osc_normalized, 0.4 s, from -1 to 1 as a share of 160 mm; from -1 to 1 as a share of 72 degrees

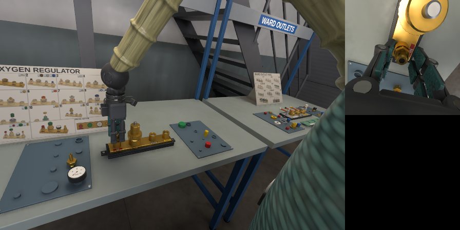R 684 73 964, 0 1 -100, -99 16 1, 38. Camera 181 255 1334, 66 -60 -45, -61 -78 14

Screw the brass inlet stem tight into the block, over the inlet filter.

[-0.001, -0.002, -0.001, 0.001, -0.005, 0.670, 0.33]
